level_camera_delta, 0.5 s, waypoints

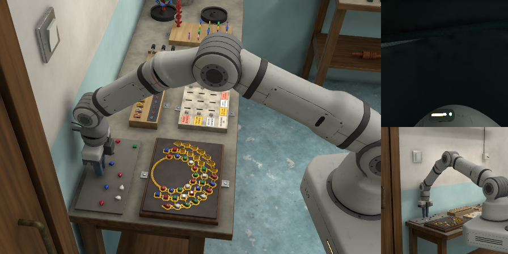R -224 970 804, 0 100 0, 13 0 99, 18. Base. Camera 995, 2 70 71, 100 -3 0

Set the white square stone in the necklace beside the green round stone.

R500500500500500500484
